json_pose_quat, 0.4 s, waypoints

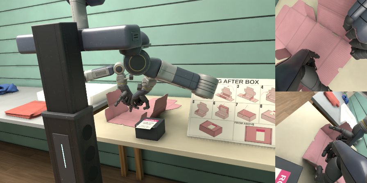R 352 -82 100, 13 -9 -99, 16 98 -7, 17, tips 17 25 107, 17 69 108, 6 43 74, -10 40 66, -22 39 60. L 400 61 87, -49 20 -85, -76 37 53, 72, tips 15 12 123, 15 -106 124, 6 -44 74, -10 -40 66, -21 -39 60. Base. Camera -767 -640 532, 86 44 -25, 43 -90 -8
{"right": {"position": [0.352, -0.082, 0.100], "rotation": [0.066, 0.077, 0.994, -0.039], "gripper": 0.017, "thumb": [0.017, 0.025, 0.107], "index": [0.017, 0.069, 0.108], "middle": [0.006, 0.043, 0.074], "ring": [-0.010, 0.040, 0.066], "little": [-0.022, 0.039, 0.060]}, "left": {"position": [0.400, 0.061, 0.087], "rotation": [0.160, 0.514, -0.812, -0.226], "gripper": 0.072, "thumb": [0.015, 0.012, 0.123], "index": [0.015, -0.106, 0.124], "middle": [0.006, -0.044, 0.074], "ring": [-0.010, -0.040, 0.066], "little": [-0.021, -0.039, 0.060]}, "base": [0.000, 0.000, 0.000]}

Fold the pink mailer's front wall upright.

{"right": {"thumb": [0.017, 0.024, 0.107]}, "left": {"position": [0.397, 0.055, 0.081], "rotation": [0.167, 0.546, -0.785, -0.241]}}
